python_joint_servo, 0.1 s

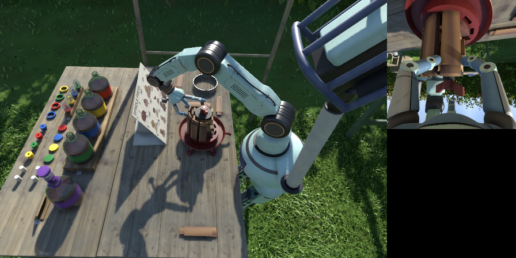R joints 25 47 81 -6 89 109, 356 -215 209, -66 16 -73, -55 -76 34, 98, tips 0 -31 146, 22 15 148, -98 57 127. Torso joints 300. Base. Camera 337 651 1165, 0 -61 -79, -100 -3 3
arm.servo_j([0.442, 0.823, 1.413, -0.106, 1.547, 1.906])
arm.gripper.move(0.098)
arm.move_thumb(0.000, -0.031, 0.146)
arm.move_index(0.022, 0.015, 0.148)
arm.move_middle(-0.098, 0.057, 0.127)
torso.move(0.300)
base.move(0.000, 0.000, 0.000)

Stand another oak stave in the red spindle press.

arm.servo_j([0.442, 0.824, 1.412, -0.106, 1.546, 1.906])
arm.move_thumb(0.000, -0.032, 0.146)
arm.move_index(0.028, 0.018, 0.148)
arm.move_middle(-0.097, 0.057, 0.127)
